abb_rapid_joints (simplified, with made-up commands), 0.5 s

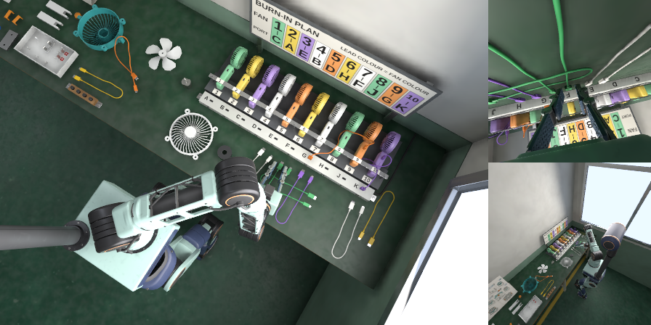R joints 40 62 -19 122 121 73 7, 448 -275 24, 84 10 -54, -11 99 0, 30. Torso joints 374. Base. Camera 204 -298 1232, 16 12 -98, 52 -85 -1
MoveAbsJ [40.0,61.6,-18.9,122.4,120.8,72.8,7.3], v10, fine, tool0;
g_MoveTo 29.8;
Set_torso [373.8];
Set_base [0.0,0.0,0.0];

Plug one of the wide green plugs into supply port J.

MoveAbsJ [40.0,61.9,-18.8,122.1,120.9,72.8,7.2], v10, fine, tool0;
g_MoveTo 0.0;
Set_base [0.0,0.1,0.0];
